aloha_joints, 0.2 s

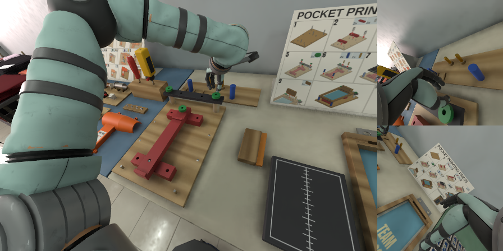R joints 108 91 -62 106 124 -89 51, 541 -272 1084, 0 0 -100, 94 34 0, 81, tips 13 -10 103, 18 89 104, 3 90 105. L joints 137 60 -126 95 116 -92 142, 608 277 943, -1 0 -100, -50 -87 1, 25, tips 13 -25 103, 20 -62 106, 6 -62 105. Torso joints 143. Base. Head 36 35. Camera 203 53 1251, 49 49 -72, 57 -81 -16
[2.386, 1.044, -2.192, 1.655, 2.024, -1.611, 2.485, 0.30, 0.013, -0.025, 0.103, 0.020, -0.062, 0.106, 0.006, -0.062, 0.105, 1.880, 1.588, -1.075, 1.852, 2.170, -1.550, 0.890, 1.00, 0.013, -0.010, 0.103, 0.018, 0.089, 0.104, 0.003, 0.090, 0.105, 0.143, 0.000, 0.000, 0.000, 0.632, 0.604]

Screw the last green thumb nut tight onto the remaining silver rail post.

[2.418, 1.043, -2.203, 1.729, 2.033, -1.622, 2.554, 0.42, 0.015, -0.015, 0.105, 0.020, -0.062, 0.106, 0.006, -0.062, 0.105, 1.882, 1.591, -1.074, 1.857, 2.172, -1.552, 0.894, 1.00, 0.013, -0.010, 0.103, 0.018, 0.089, 0.104, 0.003, 0.090, 0.105, 0.143, 0.000, 0.000, -0.001, 0.632, 0.604]
